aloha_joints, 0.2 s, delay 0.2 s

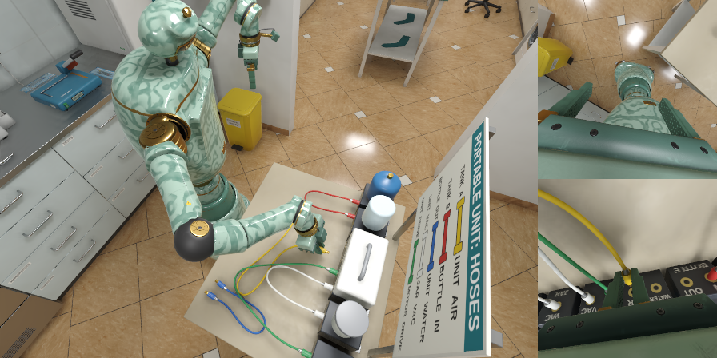R joints 101 68 -118 103 79 -65 89, 511 -424 66, 38 -15 -91, 40 92 1, 14. L joints 145 40 -103 131 161 -100 114, 290 138 336, 0 0 -100, 0 -100 0, 110. Torso joints 346. Base. Camera 380 -741 898, -4 58 -81, 100 1 -4
[2.525, 0.704, -1.790, 2.284, 2.809, -1.738, 1.997, 1.00, 1.762, 1.191, -2.056, 1.804, 1.383, -1.141, 1.554, 0.13, 0.346, 0.000, 0.000, 0.000]

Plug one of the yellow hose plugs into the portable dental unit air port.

[2.524, 0.704, -1.790, 2.284, 2.809, -1.738, 1.997, 1.00, 1.730, 1.134, -2.042, 1.684, 1.405, -1.095, 1.502, 0.00, 0.346, 0.000, 0.000, 0.000]
